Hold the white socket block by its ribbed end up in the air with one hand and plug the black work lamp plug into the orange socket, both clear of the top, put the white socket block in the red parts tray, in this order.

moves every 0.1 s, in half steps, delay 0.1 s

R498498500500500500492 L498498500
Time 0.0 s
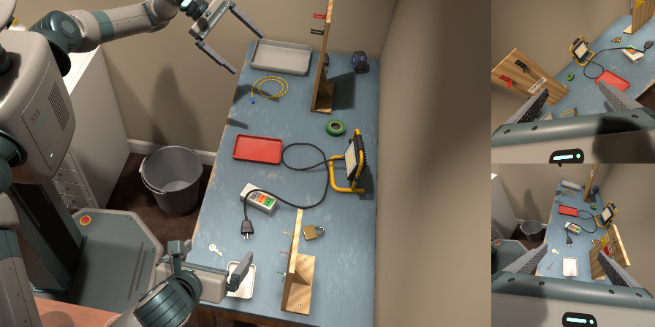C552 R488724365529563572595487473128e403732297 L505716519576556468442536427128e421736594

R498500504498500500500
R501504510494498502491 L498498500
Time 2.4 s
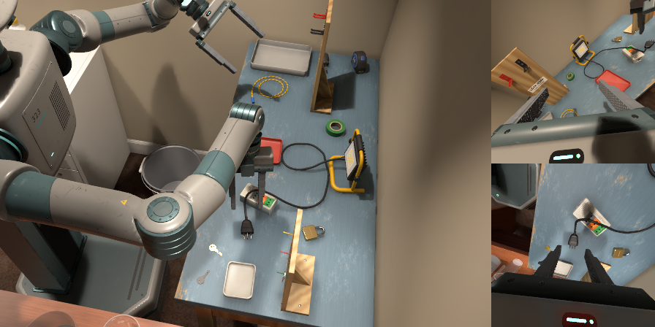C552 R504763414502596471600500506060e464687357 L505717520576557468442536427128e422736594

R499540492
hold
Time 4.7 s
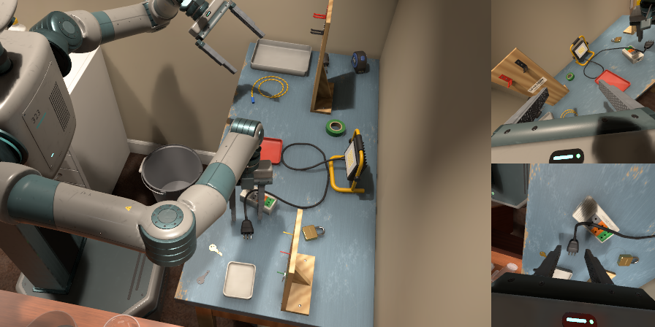C552 R504771412502596471600500506060e464693357 L505716519576557468442536427128e422736594

R501542492500500498500
R498524496
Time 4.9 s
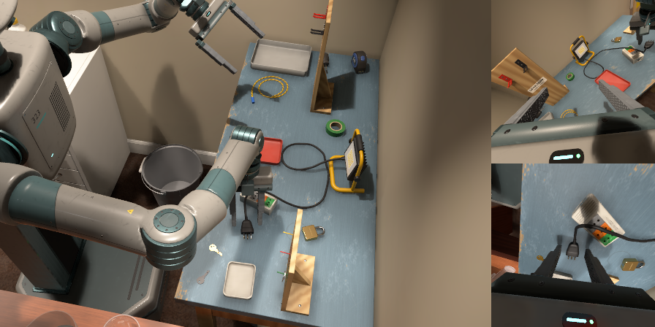C552 R504777411501596471600500506060e464696357 L505716519576557468442536427128e422736594

hold
hold
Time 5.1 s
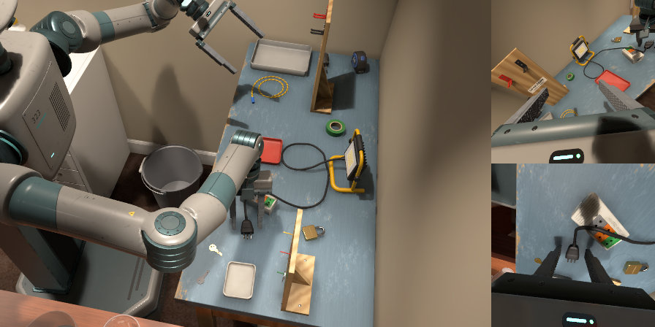C552 R504780411502596471600500506060e464697357 L505716519576557468442536427128e422736594

hold
R496498498500500500460
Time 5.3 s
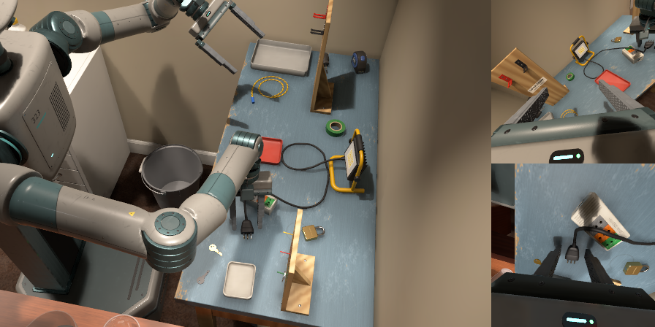C552 R504780411502596471600500506060e464698357 L505716519576557468442536427128e422736594

R496498498500500500460
R498498498500500500460
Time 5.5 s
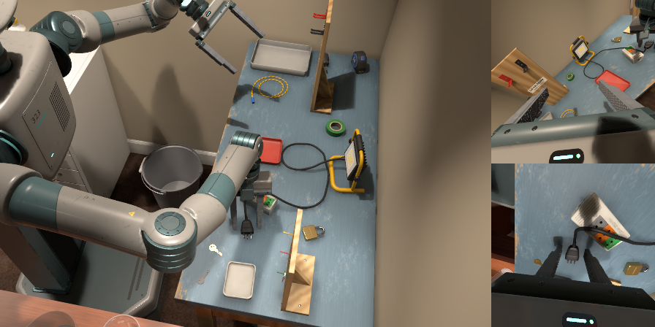C552 R504780411502596471600500506035e464698356 L505716519576557468442536427128e422736594

R498498498
hold
hold
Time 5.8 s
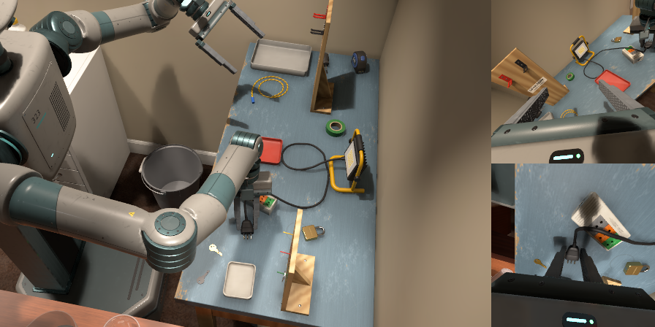C552 R504780411502596471600500506035e464698356 L505716519576557468442536427128e422736594

R498484500504500500500
R498468500508500499500
R496440502518502499500
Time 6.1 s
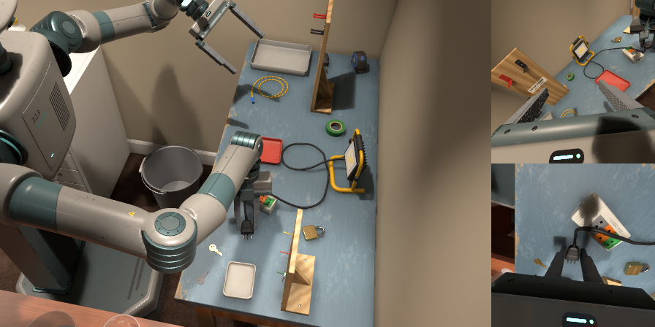C552 R504780411502596471600500506035e464698356 L505716519576557468442536427128e422736594

R494418502526502500500
R490412501536504499500
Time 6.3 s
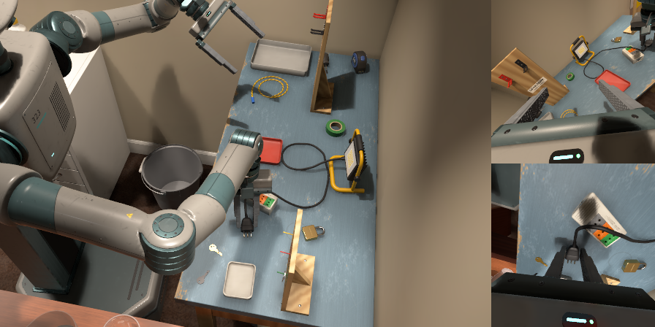C552 R504777411502597474600499506035e463696354 L505717519576557468442536427128e422736594

R486420501544504500500
R482436499548504500500
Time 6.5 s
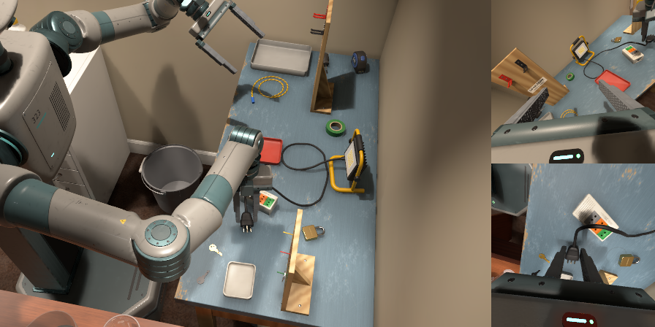C552 R503769412502599483600499505035e461693348 L505716519576557468442536427128e422736594

R480446496550504500500 L498498496500500500493
R478454496550504500500 L497502488500498502500
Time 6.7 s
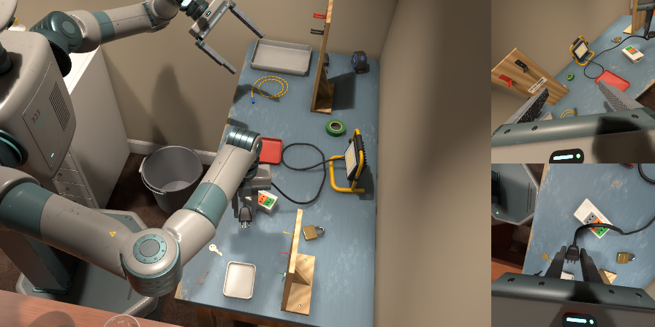C552 R502763412503600497600498503035e457692340 L505716519576557468442536427128e422736594

R478456496550502500500 L496508474500498506493
R478458496550502500500 L496520448501496512500
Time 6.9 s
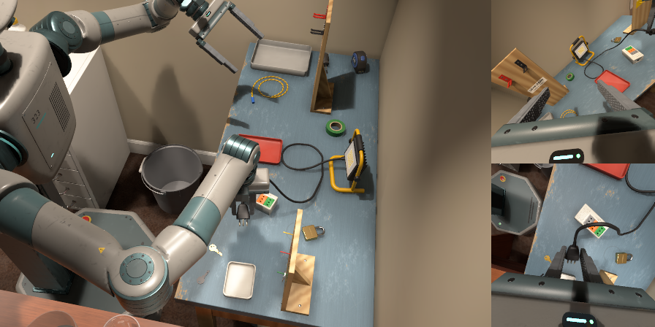C552 R501759411503599511600497502035e453694332 L505717519576557468442536427121e422736593

R478456494548502500500 L496528421503494518493
R478456494548504500500 L496538397502492522500
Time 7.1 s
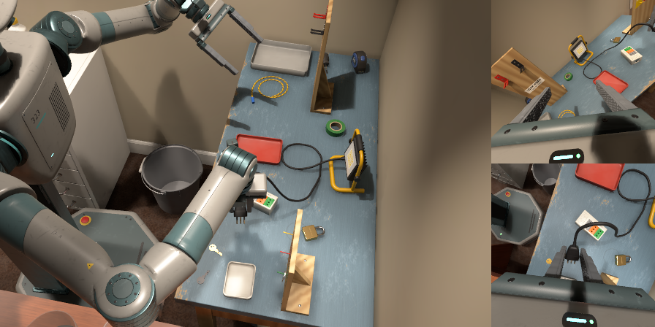C552 R499756411503597525600497501035e448696325 L505718516575559469442534426114e425736591

R480456494550504500500 L495542383502490526493e614486411
R478456494550504500500 L494546375502490528500e607460420
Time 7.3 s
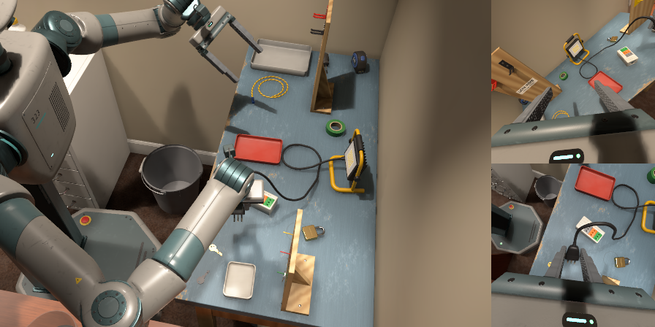C552 R497752411503593538600497499035e443699319 L505721508572563470442531425107e434737585

R478454494550504498500 L492546375502490528493e598440432
R476452494550504498500 L490548375502490528500e594432429
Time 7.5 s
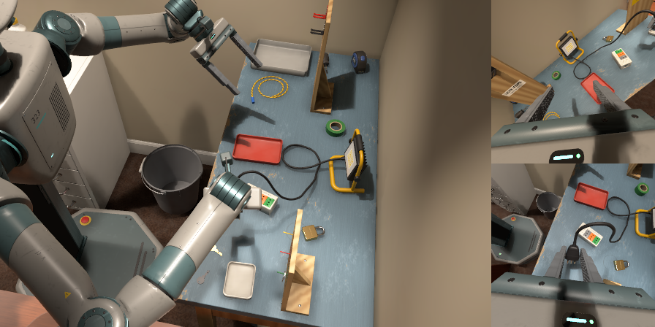C552 R496749410504586550600497498035e438702313 L505725498567569473442527423100e443734577

R478450494550504498500 L490548377500490530493e588430425
R479450492550504500500 L492548377500490530500e583428422
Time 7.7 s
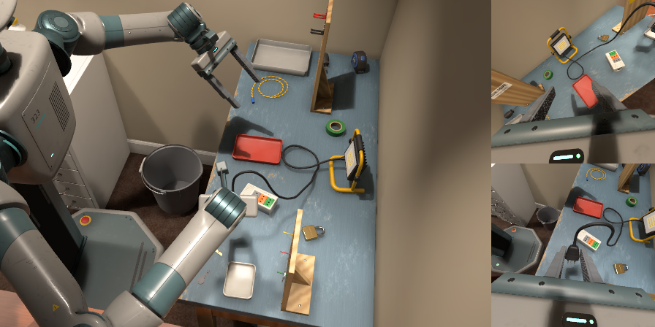C552 R494745410505578562600497496035e432705308 L505729487562574475442522422093e451729572

R481448492550504500500 L492548377500490530493e577430414
R479448492550502500500 L492548377500490530500e572434403
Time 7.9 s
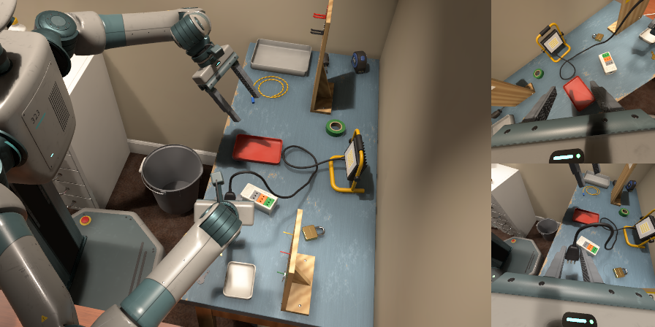C552 R492740409506566575600498494035e424710302 L504735475555581478443516419078e462720561

R479448492550502498500 L492548377500490530495e565454395
R481450492546502498500 L492548379500490528500e555480386
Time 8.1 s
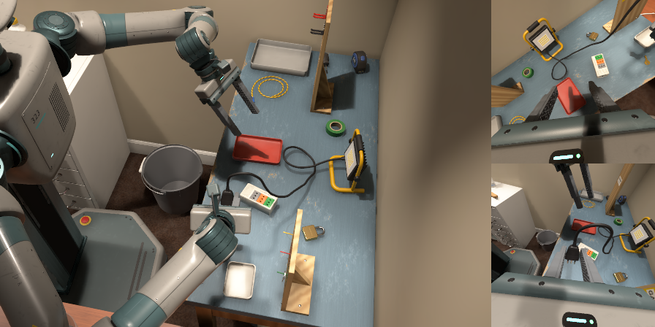C552 R491737409507558581600499493035e421712301 L504738467550584479444513418079e465717557

R483454493542504499500 L494554381500492528500
R486464495534502499500 L495566389500492524500
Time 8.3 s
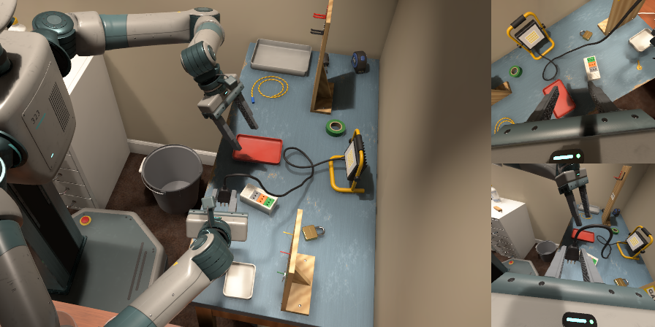C552 R489733408507546588600499492035e416716299 L503742456543588481446508416074e470714548

R488474497524502500500 L500580402500494522500
R494484500514502499500 L504592428499494514500
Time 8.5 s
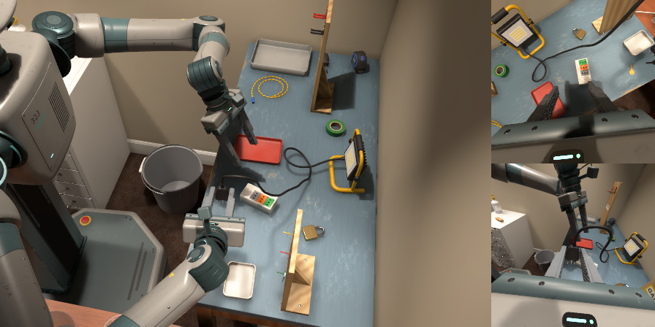C552 R488730407508536593600500491035e413719298 L503747447537591482448504415074e473715538

R496490502 L508594456499496508500
L508578479
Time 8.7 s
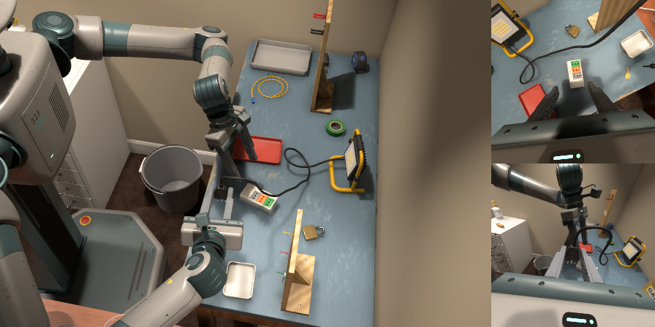C552 R488728406509531595600500491035e411720297 L504754439532593483449502414074e474719530

L505556492
L502530498
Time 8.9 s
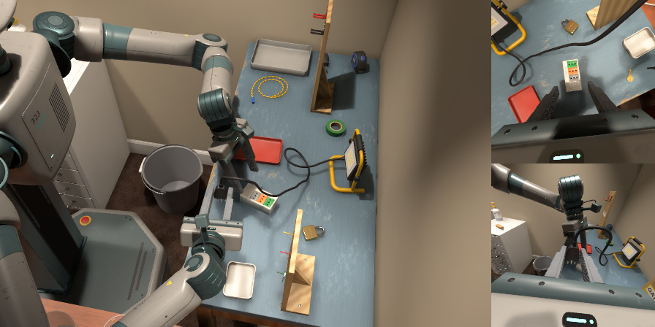C552 R488728406509531595600500490035e411721297 L504762437531594484450501413074e474723528

L500512500498502500500
hold
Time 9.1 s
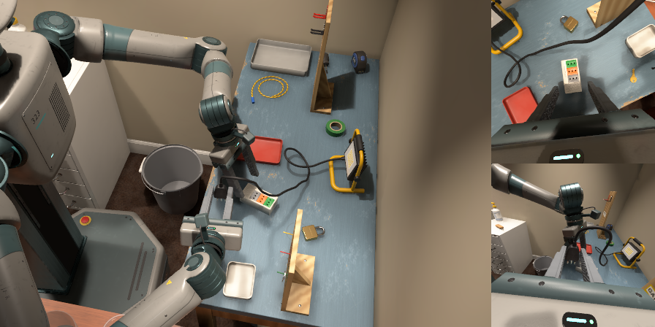C552 R488728407509531595600500490035e411721297 L505766436531594483450501413074e473726528

hold
hold
